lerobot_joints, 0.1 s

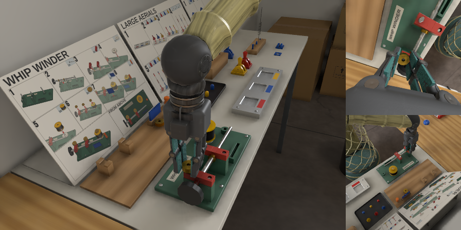R joints 110 1 60 83 116 64 159, 741 210 103, 0 1 -100, -100 -3 0, 25. Torso joints 574. Camera 557 653 537, 36 -75 -55, -91 -40 -5
{"j1.pos": 110.2, "j2.pos": 0.8, "j3.pos": 59.6, "j4.pos": 83.2, "j5.pos": 116.0, "j6.pos": 64.4, "j7.pos": 159.1, "grip.pos": 22, "t1.pos": 574.3}

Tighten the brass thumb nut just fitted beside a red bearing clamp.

{"j1.pos": 110.1, "j2.pos": 0.9, "j3.pos": 59.7, "j4.pos": 83.2, "j5.pos": 116.0, "j6.pos": 64.4, "j7.pos": 158.6, "grip.pos": 32, "t1.pos": 574.3}
